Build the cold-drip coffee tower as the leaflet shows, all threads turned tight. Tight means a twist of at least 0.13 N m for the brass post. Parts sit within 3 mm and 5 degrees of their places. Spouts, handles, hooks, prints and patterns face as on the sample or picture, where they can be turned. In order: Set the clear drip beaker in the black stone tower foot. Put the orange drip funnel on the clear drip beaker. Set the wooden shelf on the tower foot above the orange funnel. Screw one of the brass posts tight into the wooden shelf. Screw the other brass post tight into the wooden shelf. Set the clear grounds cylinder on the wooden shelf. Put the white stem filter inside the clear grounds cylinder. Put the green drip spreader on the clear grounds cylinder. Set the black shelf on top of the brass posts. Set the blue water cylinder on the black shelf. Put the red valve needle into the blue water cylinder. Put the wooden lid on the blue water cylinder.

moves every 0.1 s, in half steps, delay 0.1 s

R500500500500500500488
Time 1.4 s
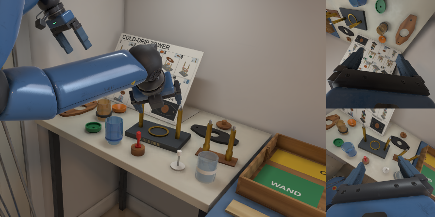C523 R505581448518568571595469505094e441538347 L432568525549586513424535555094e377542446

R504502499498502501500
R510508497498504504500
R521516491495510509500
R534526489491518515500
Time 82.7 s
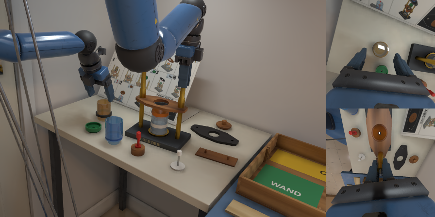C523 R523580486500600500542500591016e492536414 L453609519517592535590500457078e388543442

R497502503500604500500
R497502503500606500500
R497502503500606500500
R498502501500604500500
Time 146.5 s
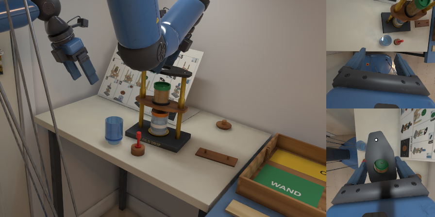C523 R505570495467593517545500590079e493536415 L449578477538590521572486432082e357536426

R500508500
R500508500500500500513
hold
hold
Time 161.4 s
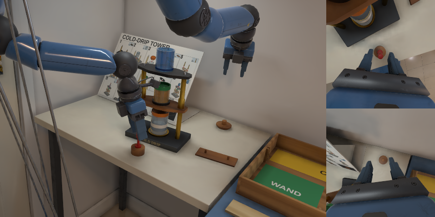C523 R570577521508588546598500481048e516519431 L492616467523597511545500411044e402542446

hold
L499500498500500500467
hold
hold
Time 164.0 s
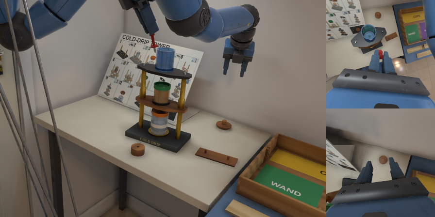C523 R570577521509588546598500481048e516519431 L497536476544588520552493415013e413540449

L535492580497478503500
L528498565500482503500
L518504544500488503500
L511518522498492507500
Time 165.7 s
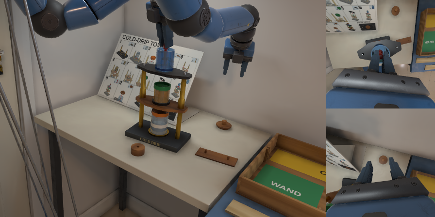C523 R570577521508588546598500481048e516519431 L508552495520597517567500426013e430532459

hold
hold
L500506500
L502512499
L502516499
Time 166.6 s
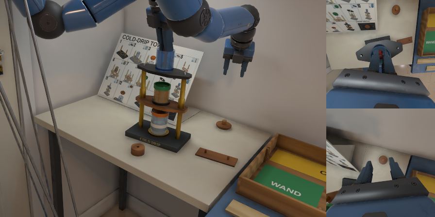C523 R570577521508588546598500481048e516519431 L508556495520597517567500426013e429533459

L500518500
L500518500
L500516500498500501500
L500512500
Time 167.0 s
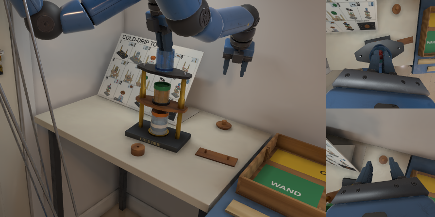C523 R569577521508588546598500481048e516519431 L508559494520596518567500426013e428534458

hold
hold
L500510500
L500512500
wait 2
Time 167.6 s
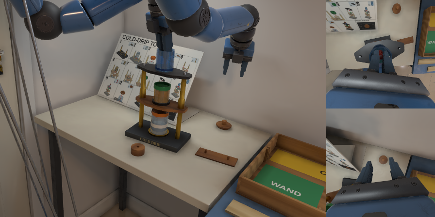C523 R569577521509588546598500481048e516519431 L508559495520596517567500426013e428534458

L500506500
L500502500498500501510
L500500500498500501505
hold
hold
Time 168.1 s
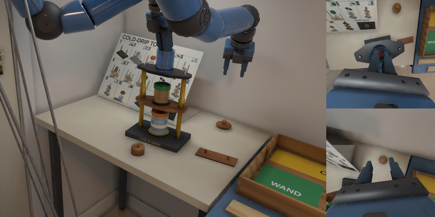C523 R570577521508588546598500481048e516519431 L508559495519597517567500426022e428534458

L499500498
hold
hold
hold
L500490500
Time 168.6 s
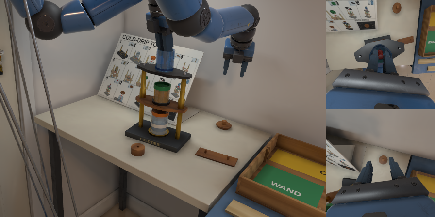C523 R570577521508588546598500481048e516519431 L508559495519597517567500426018e428534458

L500480500
L500474500
L500470500
L500466500503500497500
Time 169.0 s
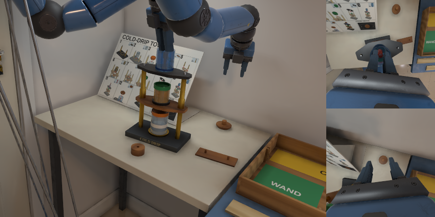C523 R570577521508588546598500481048e516519431 L508554495519597517567500426018e430533459

L500464500503500495500
L493464501504500492500
L481470502504498492540
L457490502503496495540
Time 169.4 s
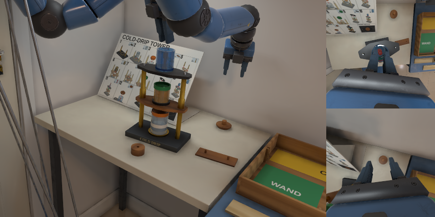C523 R570577521508588546598500481048e516519431 L507547495524595519567498426018e430533459

L434510502500494497540
L414524503500490500535
L403532502500488500500
L403544502498488501500
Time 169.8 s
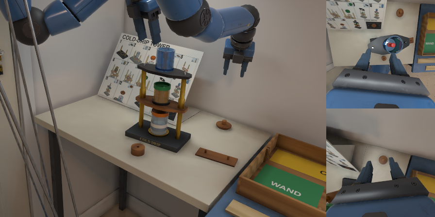C523 R570577521508588546598500481048e516519431 L489551495524595522572497431060e414539455

L412558503500490503500
L429576502499492506500
L450588499498494507500
L473586499495494507500
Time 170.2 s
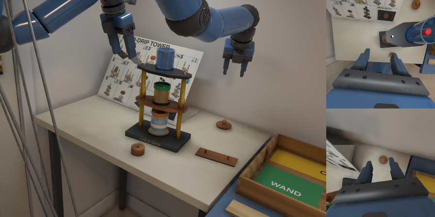C523 R569577521508588546598500481048e516519431 L474564496520595522576499435060e400543450

L489572499497496505500
L497550500498498504500
L499530498
L500512500
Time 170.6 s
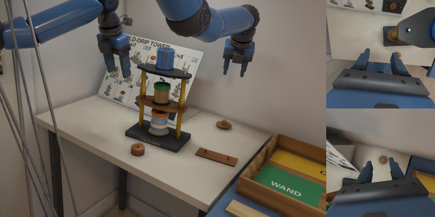C523 R570577521508588546598500481048e516519431 L472579496516597520578500437060e394543447

hold
hold
hold
hold
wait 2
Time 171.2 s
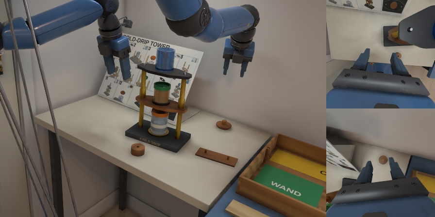C523 R570577521508588546598500481048e516519431 L471579496516597520578500437060e394543446

L500498500
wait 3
R500502500 L500502500
R500510500e500510500 L500512500e501510502
R500522500e500524500 L500524500e501524502
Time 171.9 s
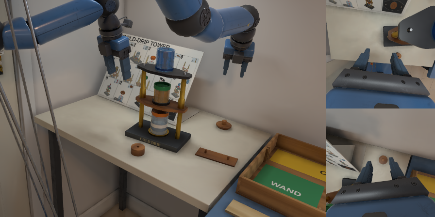C523 R570578521508588546598500481048e516519431 L472580496516597520578500437060e394544447

R500536500e499538498 L500534500e501536502
R500544500e500542500 L500542500e500542500
R500552500e500542500 L500552500e499542498
R500550500e500540500 L500552500e499542498
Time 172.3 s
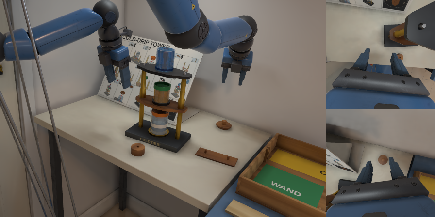C523 R570588521508588546598500481048e516528431 L472590496516597520578500437060e394553446

R500544500e500542500 L500544500e500540500
R500540500e500542500 L499540498e501542502
R500540500e500544500 L499540498e501542502
R500540500e499544498 L500540500e501542502
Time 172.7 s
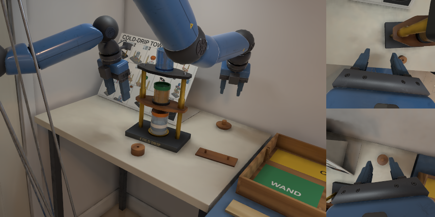C523 R570597521508588546598500481048e516537431 L472599496516597520578500437060e394562446

R500540500e499544498 L500540500e501542502
R499542498e499544498 L500542500e501542502
R499542498e499544498 L500542500e501542502
R500540500e500542500 L500540500e501542502
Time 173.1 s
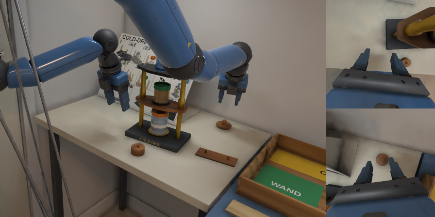C523 R570607521508588546598500481048e516547431 L472609496516597520578500437060e394571446

R500542500e500542500 L499540498e501542502
R500542500e500542500 L499542498e500542500
R500540500e499542498 L500542500e501542502
R500532500e499544498 L500534500e504542502
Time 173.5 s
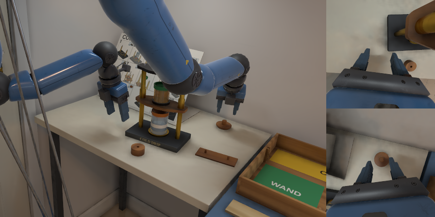C523 R570616521508588546598500481048e516556431 L472618496516597520578500437060e394581446

R500522500e499536498 L500520500e504534502
L500508500
hold
hold
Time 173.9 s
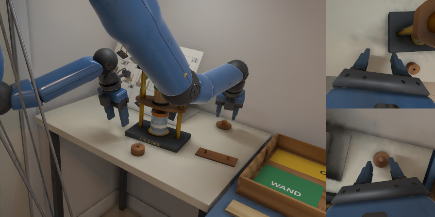C523 R570619521508588546598500481048e516560431 L472621496517597520578500437060e394585447

hold
hold
R501510504
R501518507
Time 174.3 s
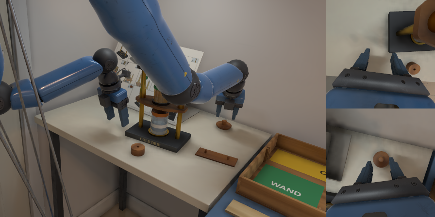C523 R570619521508588546598500481048e516560431 L472621496516597520578500437060e394585447

R503526513
R503532516
R501526514
R500518510
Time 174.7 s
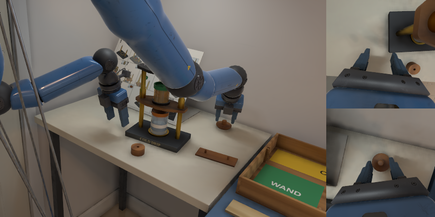C523 R570626525508588546598500481048e518555436 L472621496516597520578500437060e394585447

hold
hold
hold
R500500500500500500460
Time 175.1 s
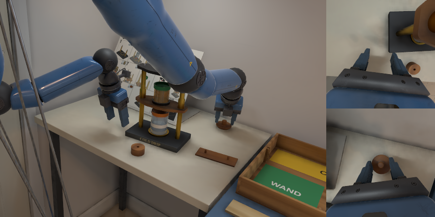C523 R570627525508588546598500481048e519554436 L472621496516597520578500437060e394585447

R500500500500500500460
R500500500500500500460
hold
R500500500500500500465
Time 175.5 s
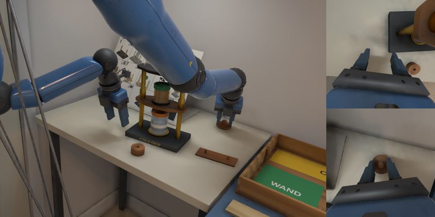C523 R570627525508588546598500481021e519554437 L472621496516597520578500437060e394585447

hold
hold
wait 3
R499496498 L500496500
R499486498e497492497 L500486500e501488502
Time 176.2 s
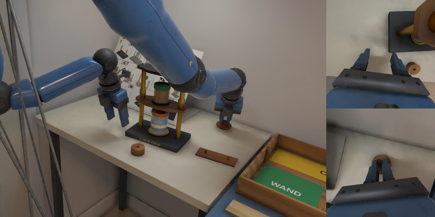C523 R570627525508588546598500481016e519554437 L472621496516597520578500437060e394585447

R500474500e499474498 L500474500e501474502
R501460502e500464500 L499462498e501462502
R500452500e497466497 L499454498e501460502
R499452498e497466497 L499452498e504460502
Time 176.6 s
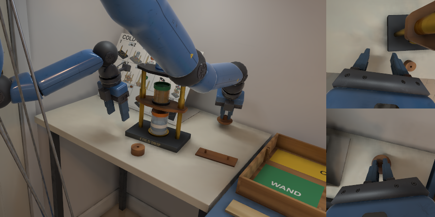C523 R570619525509588546598500481016e518548436 L472613496516597520578500437060e395578447

R499458498e499464498 L500458500e501460502
R500460500e500462500 L500462500e501460502
R500460500e500462500 L500462500e501460502
R500462500e500460500 L500462500e500460500
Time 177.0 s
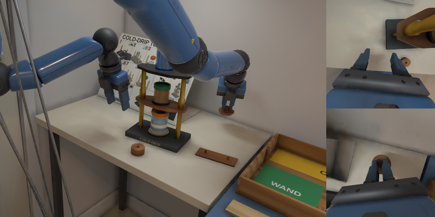C523 R570609525508588546598500481016e518540436 L472603496516597520578500437060e395570447

R500462500e500460500 L499462498e500460500
R500458500e500462500 L499460498e500460500
R500460500e499462498 L500460500e501460502
R500462500e500462500 L500462500e501460502
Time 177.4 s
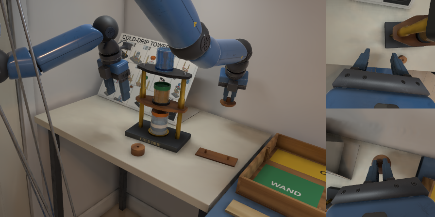C523 R570601525509588546598500481016e518531436 L472595496516597520578500437060e395561447

R500462500e500462500 L500462500e500460500
R500460500e499462498 L500462500e500460500
R500462500e500462500 L500462500e500460500
R500466500e500460500 L499466498e500460500
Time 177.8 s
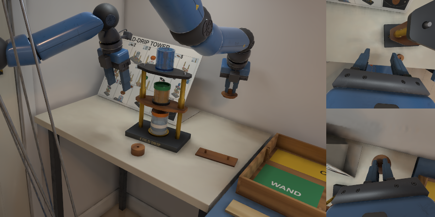C523 R570593525509588546598500481016e518525436 L472587496516597520578500437060e395555447

R499476498e501458504 L499476498e497462500
Re500476503
R500498500
hold
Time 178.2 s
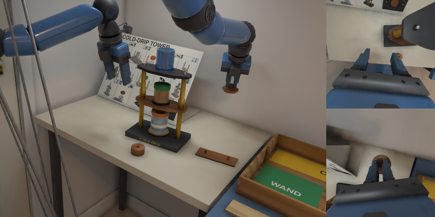C523 R570590525508588546598500481016e519517436 L471584496516597520578500437060e394548446

hold
hold
R500488500 L500498500
R499476498
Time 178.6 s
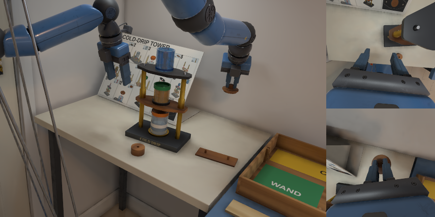C523 R571589525508588546598500481016e519517436 L472584496516597520578500437060e394548447

R496460498
R493442498500498500500
R484424493500496500500
R473412486500494500500
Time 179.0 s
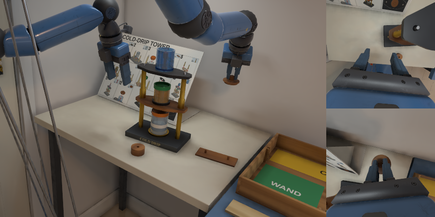C523 R569577525508588546598500483016e516522433 L472584496516597520578500437060e394548447

R457414476500492500500
R442422467500492500500
R429438460500492500500
R420450457500490500500
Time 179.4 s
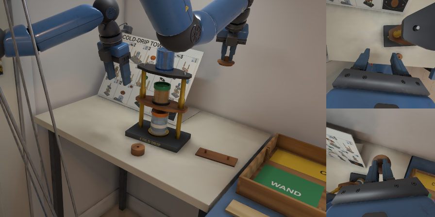C523 R557560518506588547599499488016e509530427 L472584496516597520578500437060e394548447

R413460455500488500500
R412464453501490502500
R412468453501490502500
R414468452500490500500
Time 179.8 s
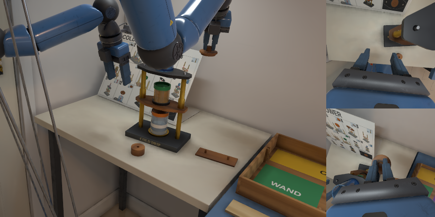C523 R538552508503587548600499496016e500537419 L472584496516597520578500437060e394548447

R412466453500490500500
R413466455501488502500
R419470458501490502500
R427476462500492500500
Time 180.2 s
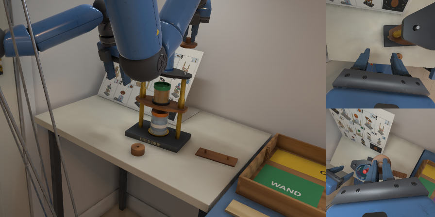C523 R520544497500587549600499503016e492542412 L472584496516597520578500437060e394548447

R443490469498492501500
R461504478497494503500
R478516489496496501500
R492520496496498501500
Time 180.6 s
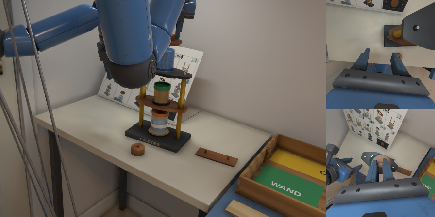C523 R511544492497588548600499507016e488544408 L472583496516597520578500437060e394548447

hold
hold
R500500500
hold
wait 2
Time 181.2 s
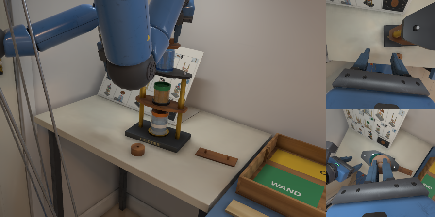C523 R510546492497588547600500508016e488544407 L472584496516597520578500437060e394548447

hold
R495500504
R491502508
R488504510498500501500
R486504511
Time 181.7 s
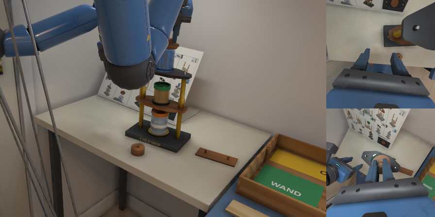C523 R509547494496589546600500508016e488544408 L472584496516597520578500437060e394548447

R489504509
R494506505
R498508501
R500510500
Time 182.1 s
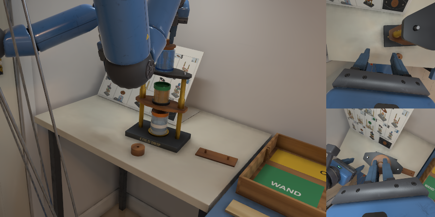C523 R507548495496589546600501508016e487544408 L472584496516597520578500437060e394548447

R500512500
R500512500
hold
R499502498
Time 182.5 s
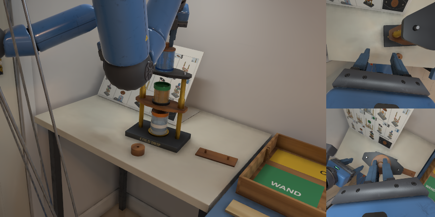C523 R507550495496589546600500508016e487544407 L472583496516597520578500437060e394548447

hold
hold
R500502500498500501516
hold
hold
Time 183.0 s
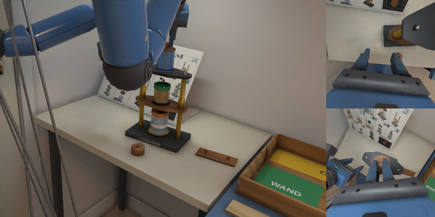C523 R507550495496589546600500508016e487544407 L472584496516597520578500437060e394548447

hold
hold
hold
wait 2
R501492494 L494500492498502501500
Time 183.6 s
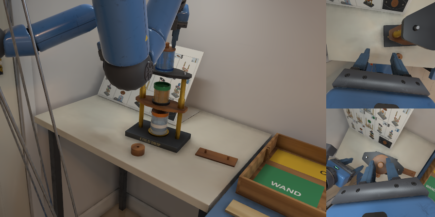C523 R507550495496589546600501507032e487544407 L472584496516597520578500437060e394548447

R501482489 L489500483
R502464483504500499500 L486498480500504500500
R504450473509502498538 L488498482
R512454464509506498500 L493500488
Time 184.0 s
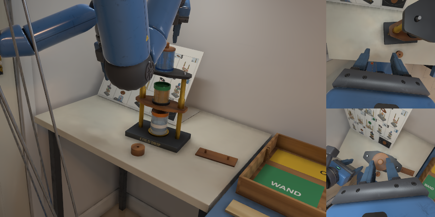C523 R508543491497587549600500507032e487544406 L469583492517597520576500435060e391548445

R526468456509510498500
R541484443507516496500 L500500500
R553494433506520498500
R552498437504520499500
